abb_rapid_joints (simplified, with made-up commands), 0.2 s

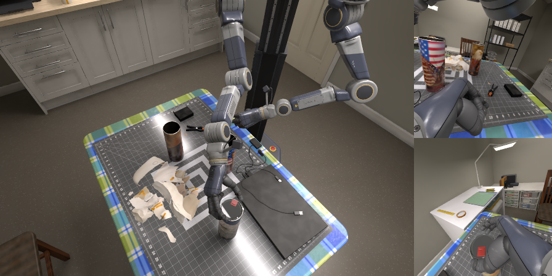R joints -19 50 35 45 2 -36 27, 765 -75 222, 37 64 -67, 87 -50 1, 65, tips 16 7 124, 24 88 125, 7 86 125, -10 42 57, -22 41 52. L joints 44 38 -131 89 2 1 87, 255 -132 101, -40 -68 -62, -80 59 -13, 0, tips 21 -44 80, 18 -46 124, 6 -44 74, -10 -40 66, -22 -39 59. Torso joints 683. Camera 1061 -92 909, -62 -13 -77, -21 98 0
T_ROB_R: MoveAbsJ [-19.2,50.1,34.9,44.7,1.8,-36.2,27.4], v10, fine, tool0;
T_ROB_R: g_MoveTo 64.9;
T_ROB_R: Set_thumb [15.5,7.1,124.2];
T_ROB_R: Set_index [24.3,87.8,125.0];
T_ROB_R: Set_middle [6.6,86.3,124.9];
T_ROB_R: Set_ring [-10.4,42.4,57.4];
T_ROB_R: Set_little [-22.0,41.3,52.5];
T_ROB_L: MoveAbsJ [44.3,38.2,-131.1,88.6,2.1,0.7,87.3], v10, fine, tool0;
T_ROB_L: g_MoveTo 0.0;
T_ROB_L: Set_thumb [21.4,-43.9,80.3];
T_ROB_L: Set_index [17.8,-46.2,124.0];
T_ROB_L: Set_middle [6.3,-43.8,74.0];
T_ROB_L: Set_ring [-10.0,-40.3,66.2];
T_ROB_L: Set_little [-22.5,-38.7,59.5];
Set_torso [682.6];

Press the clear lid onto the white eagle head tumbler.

T_ROB_R: MoveAbsJ [-19.0,49.9,34.9,44.4,2.1,-36.0,27.1], v20, fine, tool0;
T_ROB_R: g_MoveTo 50.5;
T_ROB_R: Set_thumb [16.5,15.3,124.2];
T_ROB_R: Set_index [23.9,82.3,125.0];
T_ROB_R: Set_middle [6.5,84.3,124.8];
T_ROB_R: Set_ring [-10.6,42.7,57.9];
T_ROB_R: Set_little [-21.7,41.3,52.5];
T_ROB_L: MoveAbsJ [44.2,38.3,-131.0,88.6,2.2,0.7,87.3], v10, fine, tool0;
T_ROB_L: Set_thumb [21.4,-44.2,80.8];
T_ROB_L: Set_index [17.1,-47.2,124.4];
T_ROB_L: Set_middle [6.3,-43.8,73.9];
T_ROB_L: Set_ring [-10.0,-40.3,66.7];
T_ROB_L: Set_little [-22.1,-39.0,59.2];
